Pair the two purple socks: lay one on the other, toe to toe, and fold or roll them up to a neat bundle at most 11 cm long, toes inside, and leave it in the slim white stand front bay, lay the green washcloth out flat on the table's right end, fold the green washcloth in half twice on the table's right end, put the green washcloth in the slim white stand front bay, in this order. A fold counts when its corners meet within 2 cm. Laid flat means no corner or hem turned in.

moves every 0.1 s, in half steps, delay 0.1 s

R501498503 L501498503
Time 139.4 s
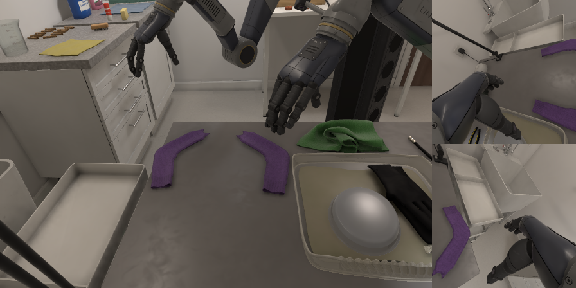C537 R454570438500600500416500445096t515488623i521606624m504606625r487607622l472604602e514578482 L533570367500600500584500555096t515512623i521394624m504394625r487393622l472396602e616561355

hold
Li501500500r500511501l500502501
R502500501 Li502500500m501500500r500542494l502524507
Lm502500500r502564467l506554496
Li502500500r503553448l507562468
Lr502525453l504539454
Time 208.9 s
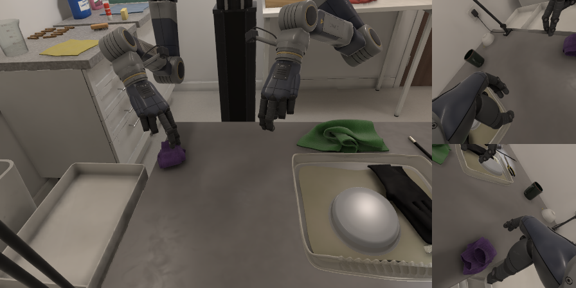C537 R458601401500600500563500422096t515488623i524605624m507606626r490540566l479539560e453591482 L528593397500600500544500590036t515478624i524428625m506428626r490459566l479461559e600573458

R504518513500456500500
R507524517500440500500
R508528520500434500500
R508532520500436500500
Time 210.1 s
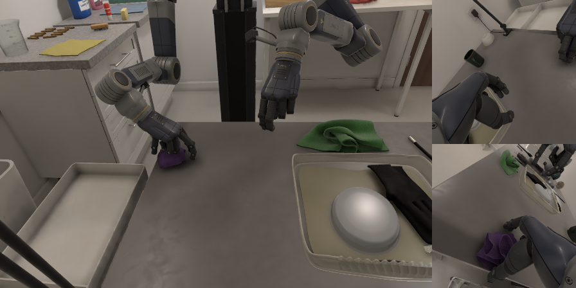C537 R461622407500600500598500480096t515492624i524602625m507604626r490540566l479539560e450590480 L528593397500600500544500590036t515478624i524428625m506428626r490459566l479461559e600573458

Rt500511500i500489500m500489500
Rt500508500i500489500m500489500
Rt500510500i500490500m500489500
Rt500510500i500490500m500488500
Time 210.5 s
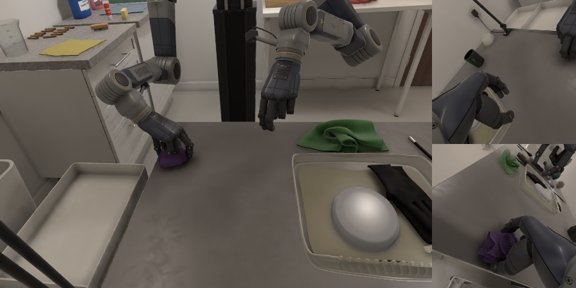C537 R461622407500600500598500480065t515508625i524585626m507589626r490540566l479539560e450590480 L528593397500600500544500590036t515478624i524428625m506428626r490459566l479461559e600573458

Rt500509500m500488500
Rt500507500i500495500m500495500
Rt500502500i500496500m500494500
Rt500503500
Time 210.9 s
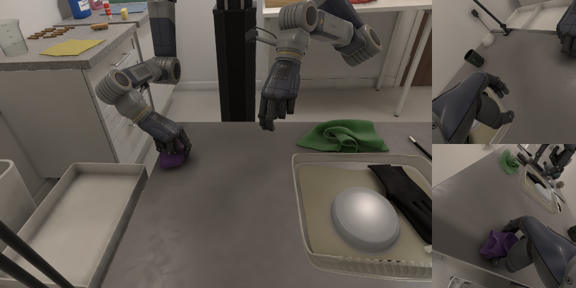C537 R461622407500600500598500480045t515518625i524577626m506578626r490540566l479539560e450590480 L528593397500600500544500590036t515478624i524428625m506428626r490459566l479461559e600573458

Rt501512498i499493499m500491498r500500499l500500499
Rt502525493i499486497m499486496r500500497l500500497
R499488502t502524493i499486497m499487496
R499474502t501511497i500492499m500493499r500500497l501500497
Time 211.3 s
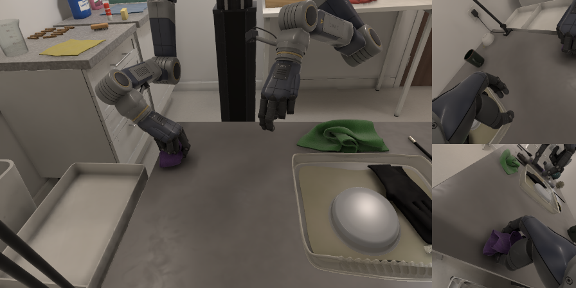C537 R461622407500600500598500480018t516533622i523566624m506566623r490540564l479539558e450590480 L528593397500600500544500590036t515478624i524428625m506428626r490459566l479461559e600573458

R500452500t499498502i500498501r500500497l501501498
R502440501t499494503i500500501m500500502l501501498
R501448503t499495502r500500497l500500498
R499466502m500499501r500500497l500500498
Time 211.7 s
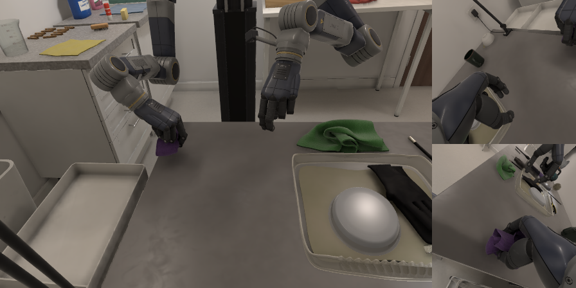C537 R461611407500600499598500480014t516534622i523563625m506563624r490540561l479540555e449589477 L528593397500600500544500590036t515478624i524428625m506428626r490459566l479461559e600573458

R499482502t500498501i501499500r500501498
Rt500498501i501500500r500501500
Rt500498501r500501502l500500501
Rl500500502
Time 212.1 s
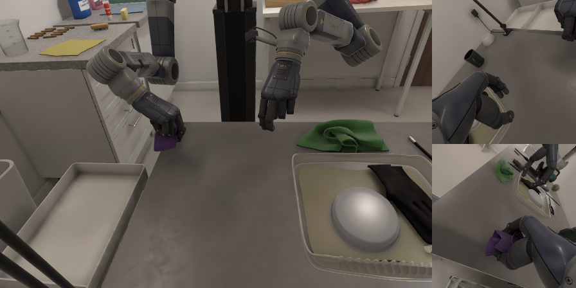C537 R461608407500600500598500480017t515531624i524563625m506563625r490541560l479540554e449588476 L528593397500600500544500590036t515478624i524428625m506428626r490459566l479461559e600573458

Rr500500503l500499503
Rt500499500
R502498501r500499502l501499502
Ri500500501m500501501
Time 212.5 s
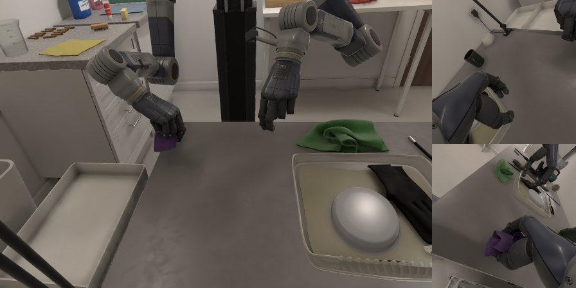C537 R461608407500600500598500480018t515530624i524563625m506562625r490541563l478539557e449588476 L528593397500600500544500590036t515478624i524428625m506428626r490459566l479461559e600573458

Rr500500501
Rr500500501l500500501
Rm500499500
hold
Rr500500501
R494500495500506500500 L506498501
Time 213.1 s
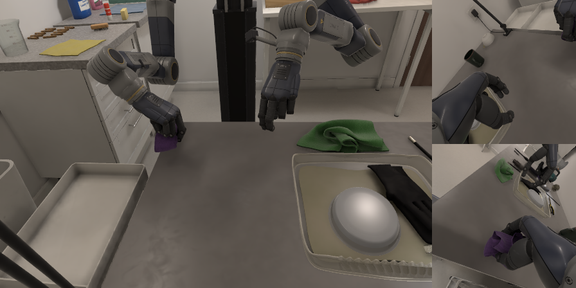C537 R461608407500600500598500480019t515529624i524563626m506563625r490540564l479539558e449588475 L528593397500600500544500590036t515478624i524428625m506428626r490459566l479461559e600573458

R483500485500516500500 L519498503
R466498466500534500500 L539498502500498500500
R446498443498554499500 L560498502500496500500
R434500427498568499500 L575496503500494500500e531498548
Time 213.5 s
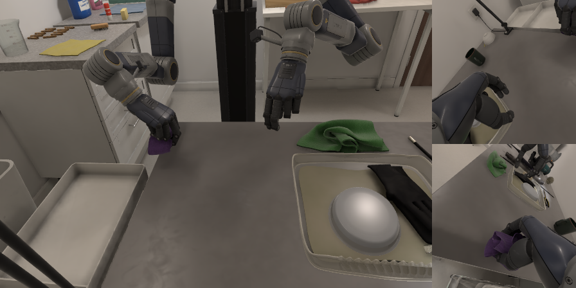C537 R457608402500600500594500466019t515529624i524563626m506563625r490540565l479539558e448588474 L532593397500600500544500590036t515478624i524428625m506428626r490459566l479461559e602574462

R428500422500576500500 L584496503e532496551
R424498420500578500500 L587496502500496500500e528496551
R424500420499578502500 L585496501500494500500e524496549
R424500417499578502500 L584496503501494498500e522492545
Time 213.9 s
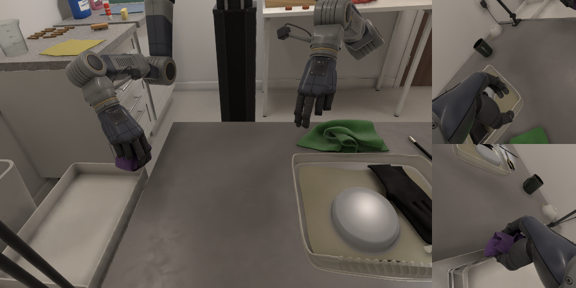C537 R441608385501600501562500422019t515529624i524563626m506563625r490540565l479539558e447585469 L550592397499600500540500591036t515478624i524428625m506428626r490459566l479461559e609574473

R424498417497578501500 L586498504501494498500e518492543
R428504422497574501500 L587498502500496500500e517492541
R433516429499564502500 L591496502500496500500e516490538
R439534439499550502500 L598496502500494500500e516486535
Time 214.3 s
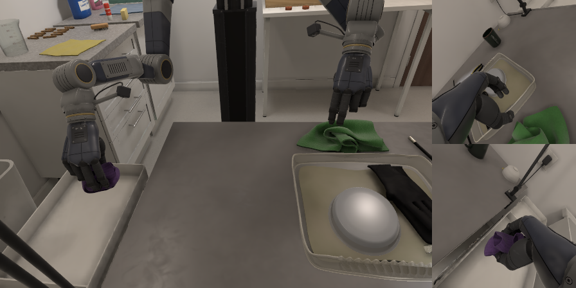C537 R425609367501600500509500400019t515529624i524563626m506563625r490540565l479539558e446580461 L569592397500600500537500593036t515478624i524428625m506428626r490459566l479461559e613572484

R449552451498536504500 L603496502500492500500e516486531
R459566463498524504500 L606496504501494498500e516486526
R467570469497516501500 L604496504501494498500e517482520
R477566479497510501500 L593496503500494500500e515482515
